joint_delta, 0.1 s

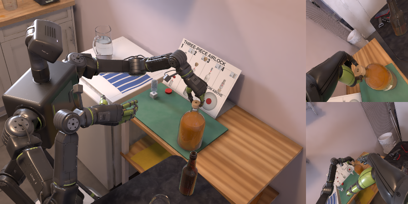R joints 66 34 -12 132 -100 84 -79, 366 -59 495, -7 95 -32, 100 7 -1, 96, tips 15 -12 123, 21 106 124, 4 106 125, -13 107 122, -28 104 102. L joints 67 42 -36 88 56 -85 0, 608 283 279, 14 11 -98, -91 41 -8, 18, tips 16 -23 124, 16 -69 125, 6 -45 62, -10 -43 56, -22 -42 51. Torso joints 471. Base. Camera 695 -887 1266, -18 73 -66, 96 29 5

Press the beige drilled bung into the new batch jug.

R500500500499500500499500 L490501500502497509500485t502475493i503525492m500500501r500500500l500500500
